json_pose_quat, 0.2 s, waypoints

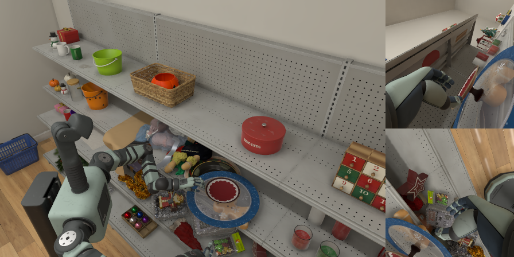R 587 -85 923, 55 83 -13, -7 -11 -99, 44, tips 13 11 104, 17 67 105, 3 68 105, -11 68 102. L 554 199 995, 76 13 -63, -65 11 -75, 30, tips 13 -18 105, 17 -61 106, 4 -61 105, -11 -61 102. Camera 482 -791 2079, 3 82 -58, 100 -4 0
{"right": {"position": [0.587, -0.085, 0.923], "rotation": [0.631, -0.720, 0.216, -0.190], "gripper": 0.044, "thumb": [0.013, 0.011, 0.104], "index": [0.017, 0.067, 0.105], "middle": [0.003, 0.068, 0.105], "ring": [-0.011, 0.068, 0.102]}, "left": {"position": [0.554, 0.199, 0.995], "rotation": [0.354, -0.624, 0.655, -0.240], "gripper": 0.030, "thumb": [0.013, -0.018, 0.105], "index": [0.017, -0.061, 0.106], "middle": [0.004, -0.061, 0.105], "ring": [-0.011, -0.061, 0.102]}}

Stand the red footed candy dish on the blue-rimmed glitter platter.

{"right": {"rotation": [0.631, -0.721, 0.216, -0.190], "thumb": [0.013, 0.011, 0.105], "index": [0.017, 0.068, 0.105]}, "left": {"position": [0.541, 0.198, 1.008], "rotation": [0.298, -0.668, 0.647, -0.216], "gripper": 0.046, "thumb": [0.013, -0.008, 0.105], "index": [0.017, -0.070, 0.106], "middle": [0.004, -0.070, 0.105], "ring": [-0.010, -0.071, 0.102]}}
